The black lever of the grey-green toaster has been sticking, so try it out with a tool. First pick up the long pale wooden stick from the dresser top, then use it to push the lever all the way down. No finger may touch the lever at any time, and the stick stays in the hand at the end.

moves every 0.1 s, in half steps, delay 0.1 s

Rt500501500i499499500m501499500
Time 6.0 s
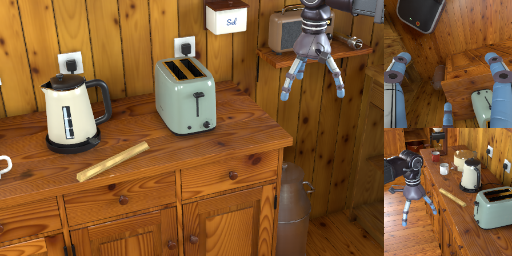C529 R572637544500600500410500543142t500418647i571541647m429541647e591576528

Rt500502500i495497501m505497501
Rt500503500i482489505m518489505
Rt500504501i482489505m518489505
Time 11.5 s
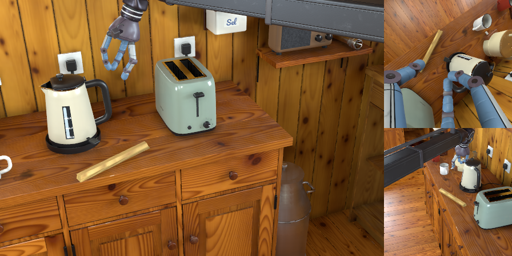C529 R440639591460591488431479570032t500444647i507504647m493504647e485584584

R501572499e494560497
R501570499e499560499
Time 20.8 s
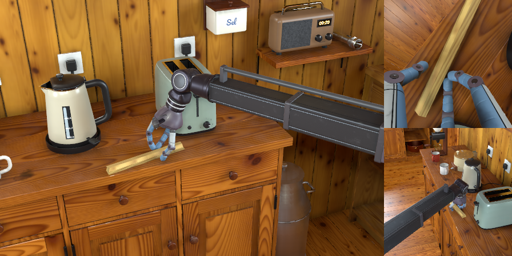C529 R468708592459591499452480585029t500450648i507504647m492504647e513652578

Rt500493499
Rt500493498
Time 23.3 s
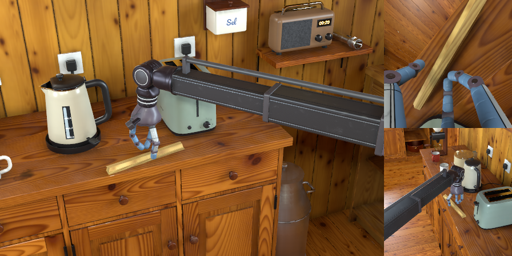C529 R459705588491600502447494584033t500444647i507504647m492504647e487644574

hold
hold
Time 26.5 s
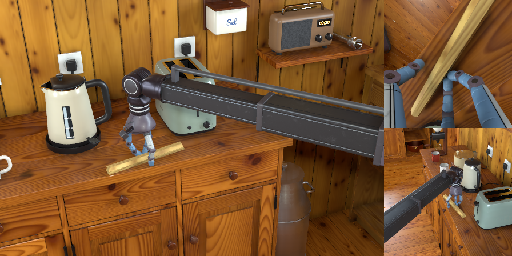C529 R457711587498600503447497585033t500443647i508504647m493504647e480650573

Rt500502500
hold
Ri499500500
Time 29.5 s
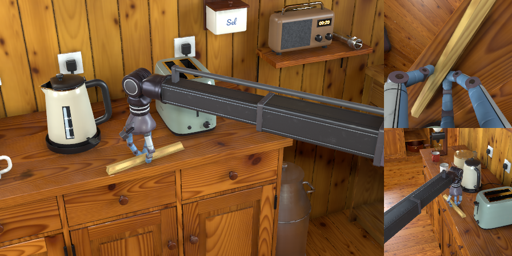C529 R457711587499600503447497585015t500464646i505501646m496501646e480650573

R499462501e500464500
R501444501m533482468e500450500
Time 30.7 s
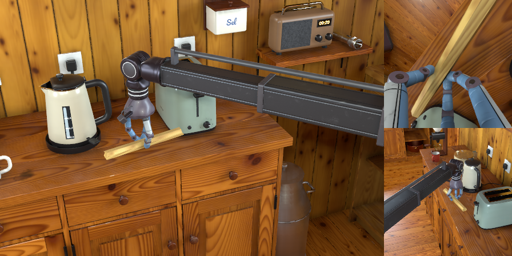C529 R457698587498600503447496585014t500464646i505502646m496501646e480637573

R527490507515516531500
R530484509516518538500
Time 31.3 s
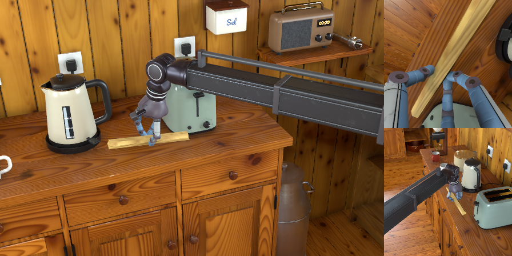C529 R462695589474595517463474589014t500464646i505502646m496501646e500637566

R537460505515520542500
R538456503514520541500
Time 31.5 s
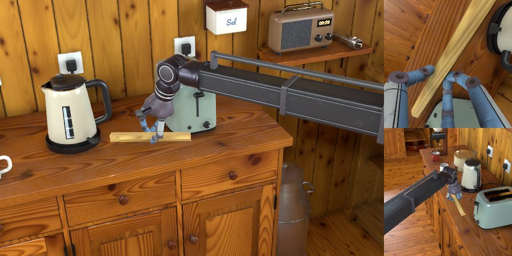C529 R465692590464591523472466590014t500464646i505502646m496501646e508636562

R537452502512520542500
R540448502512518542500
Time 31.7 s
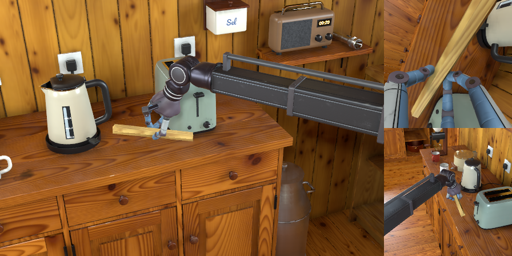C529 R468689591456585529482460590014t500464646i505502646m496501646e516636559

R540444502511518544500
R541440501511518544500
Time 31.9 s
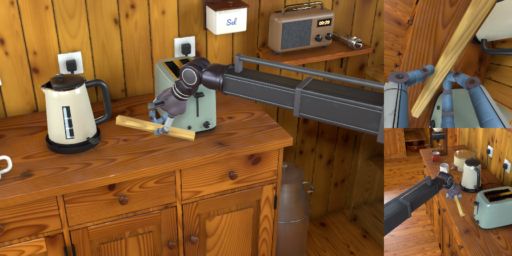C529 R470685591448578534492455589014t500464646i505501646m496501646e523636556

R540438502509518545500
R542434502508518544500
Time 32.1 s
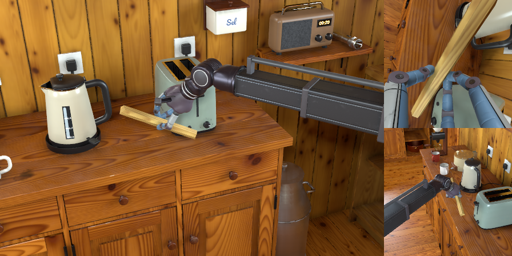C529 R473680591441570539502452588014t500464646i505502646m496501646e531636553

R544432503507516545500
R545430505507516545500
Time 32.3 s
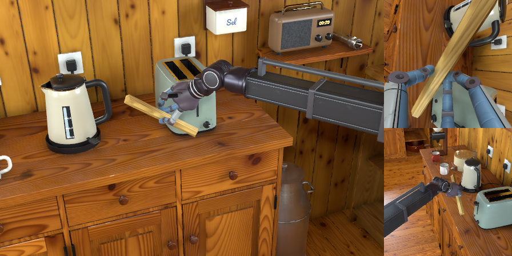C529 R476674591435561544512451586014t500464646i505502646m496501646e538637550

R545428505505516547500
R547428506505516547500
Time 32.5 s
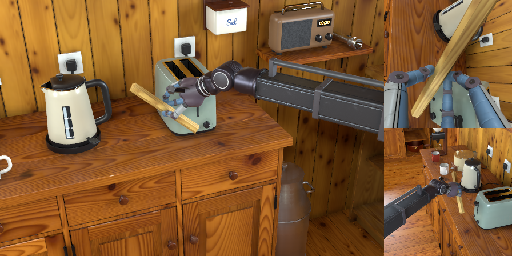C529 R480669592430552548522452585014t500464646i505501646m496501646e544636548

R548426507502514547500
R551424510502514547500
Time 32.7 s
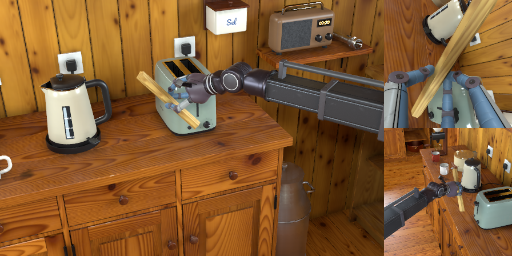C529 R483664592427545551530453583014t500464646i505501646m496501646e550637546

R553424514501512545500
R553424520501512545500
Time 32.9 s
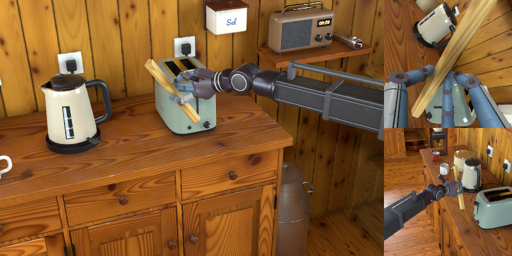C529 R487656593423532555541458581014t500464646i505501646m496501646e555637545

R554426527498512545500
R555428536497514547500
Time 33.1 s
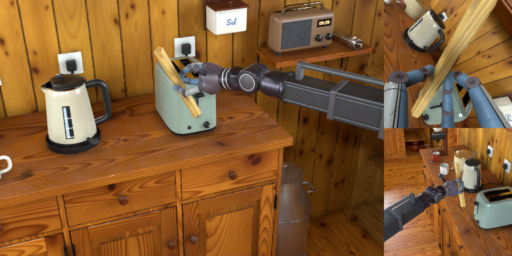C529 R492650595421522558549464580014t500464646i505502646m496501646e560637544

R556432548494514547500
R557438565491514544500
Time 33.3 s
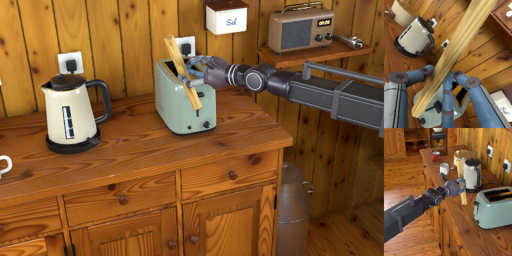C529 R496644597421512561556471578014t500464646i505502646m496501646e564637545

R555446581490514543500
R546460585489512534500
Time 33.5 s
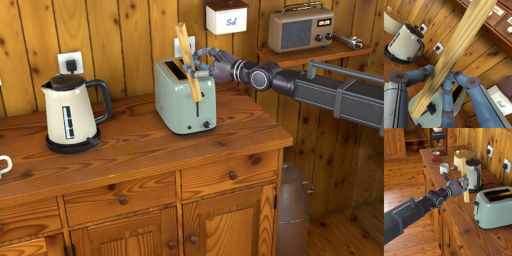C529 R500639602423503563562480576014t500464646i505502646m496501646e567637547

R533474576489510526500
R521486550
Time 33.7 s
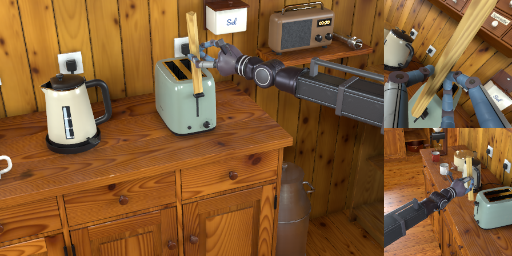C529 R504636607425498566566488575014t500464646i505502646m496501646e569637551

R510494527
hold
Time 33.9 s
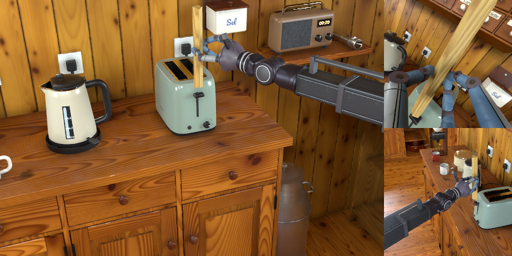C529 R507633614427495568568496573014t500464646i505502646m496501646e570637555

R503498503500500500500
hold
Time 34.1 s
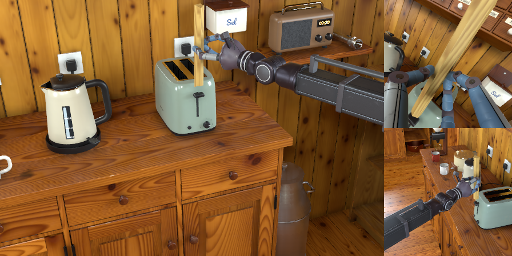C529 R507633615427494568569496573014t500464646i505502646m496501646e570637556

hold
hold
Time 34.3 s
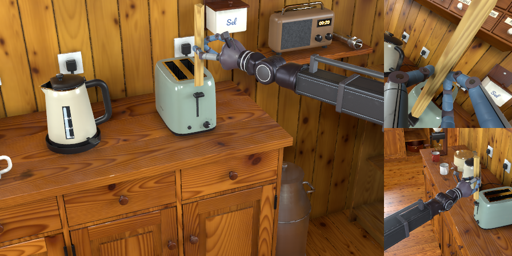C529 R507633615427494569569497573014t500464646i505502646m496501646e570637556

R500502500
R500514500e500514500
R500530500e500530500
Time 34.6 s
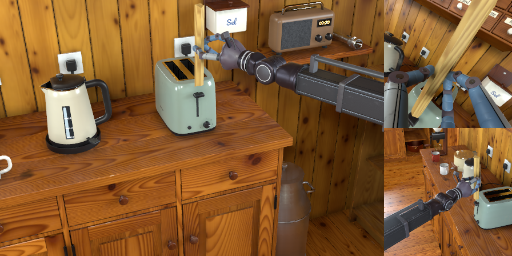C529 R507633615427494569569496573014t500464646i505502646m496501646e570637556

R500550500e500546500
R500566500e500556500
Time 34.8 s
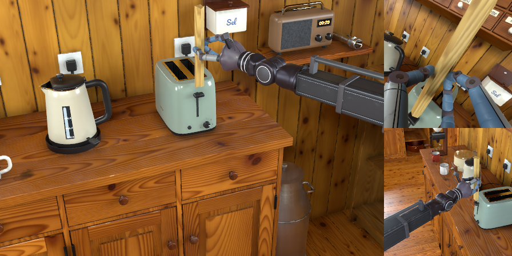C529 R507635615427494569569496573014t500464646i505502646m496501646e570638556

R500572500e500560500
R500570500e500560500
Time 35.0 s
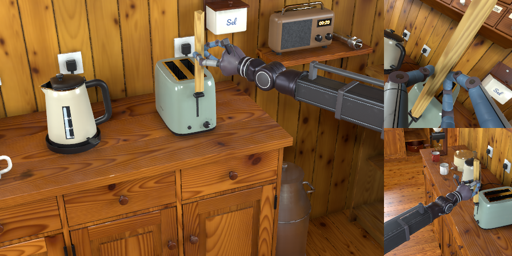C529 R507638615427494568569496573014t500464646i505502646m496501646e570643556

R500568500e500560500
R500568500e500560500
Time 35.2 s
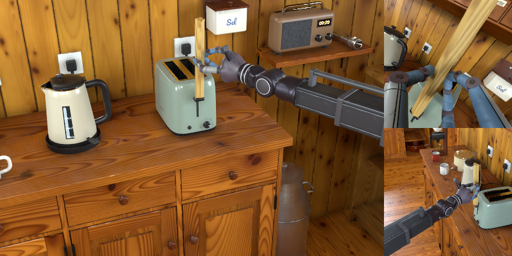C529 R507645615427495569569497573014t500464646i505502646m496502646e570648556

R500568500e500560500
R499564501e500560500
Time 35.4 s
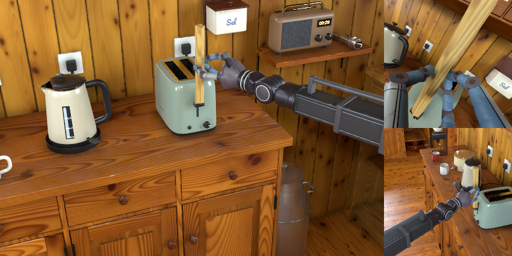C529 R508650615427495569569497573014t500464646i505502646m496502646e570653556

R499554501e499558501
R499536501e499540501
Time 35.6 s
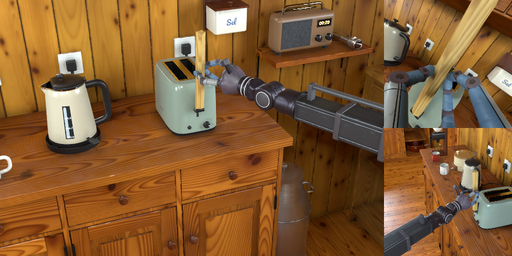C529 R508653615427495569569497573014t500465646i505502647m496502646e570658556

hold
R500502500
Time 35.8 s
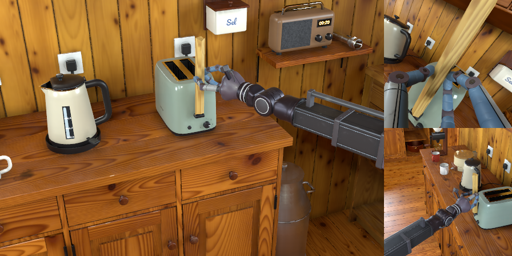C529 R507659615427494568569497573014t500464646i505502646m496502646e570662556

hold
hold
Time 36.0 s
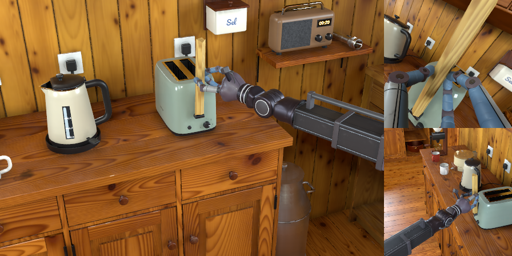C529 R508659615427494568569497573014t500465646i505502646m496502646e570663556

hold
hold
R500496500
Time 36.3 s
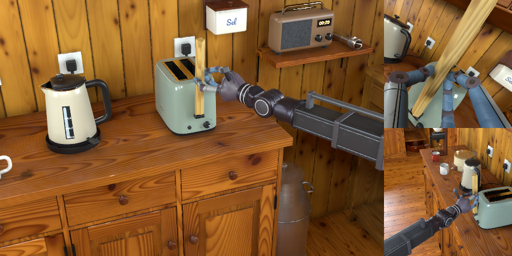C529 R507659615427494568569497573014t500465646i505502646m496502646e570663556

R500482500e500482500
R500464500e500464500
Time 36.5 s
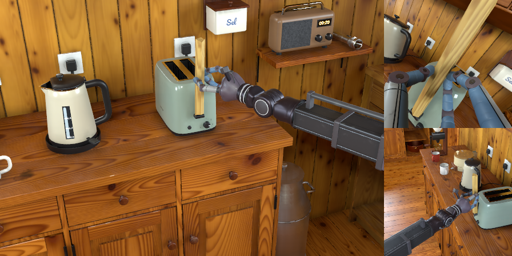C529 R507659615427494568569497573014t500464646i505502646m496502646e570663556

R500442500e500450500
R501428499e500442500
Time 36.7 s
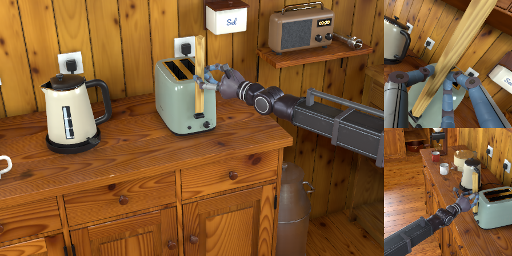C529 R507656615427494568569496573014t500464646i505502646m496502646e570660556

R500426500e500440500
R500430500e500440500
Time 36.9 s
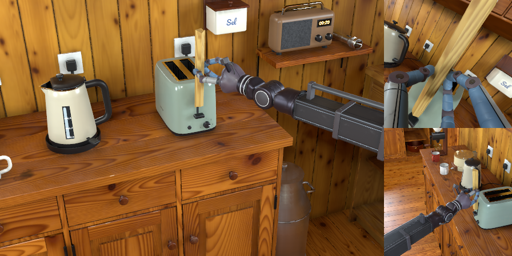C529 R507650615427493568569496573014t500464646i505502646m496502646e570656556

R500432500e500440500
R500434500e500440500
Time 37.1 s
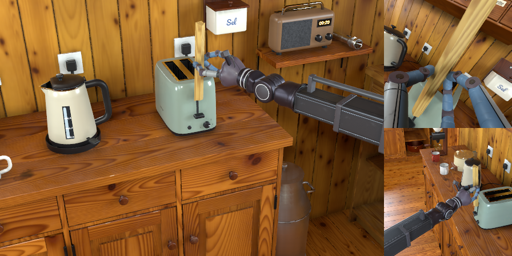C529 R507645615427493568569496573014t500464646i505502646m496502646e570651556

R500434500e500440500
R501442499e500440500
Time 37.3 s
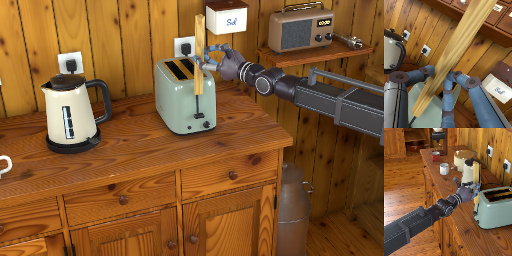C529 R507640615427492568569496573014t500464646i505502646m496502646e570646556

R501454499e501448499
hold
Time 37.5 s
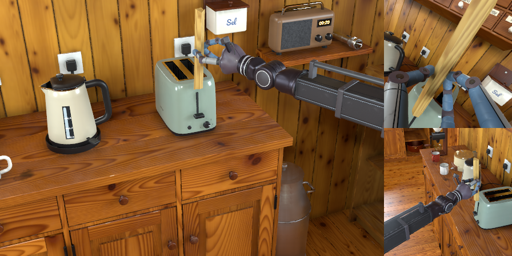C529 R507635615427493568569496573014t500464646i505502646m496502646e570641556

hold
hold
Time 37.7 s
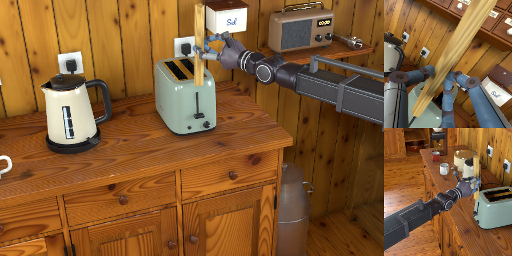C529 R507633615427494568569496573014t500464646i505502646m496502646e570637556

hold
hold
hold
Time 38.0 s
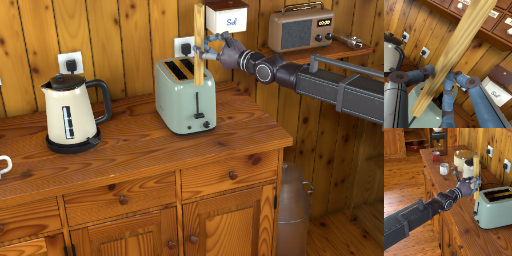C529 R507633615427494568569496573014t500464646i505502646m496502646e570636556

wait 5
Ri467482468
Ri468482468m532482468
Rm531482468
Ri469482468
Ri470482468m530482468
Ri471482469m529482468
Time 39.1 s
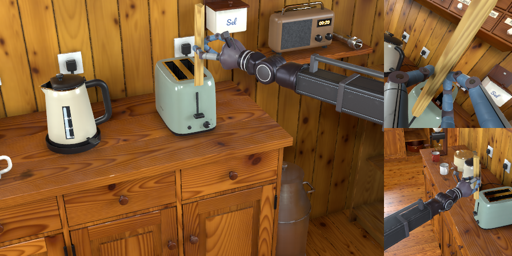C529 R507633615427494568569496573014t500464646i505501646m496501646e570636556

hold
Ri472482469m528482469
Ri473482470m527482470
Ri474482470
Rm526482471
Ri475482471m525482471
Ri475482472
hold
Ri475482473m525482473
done
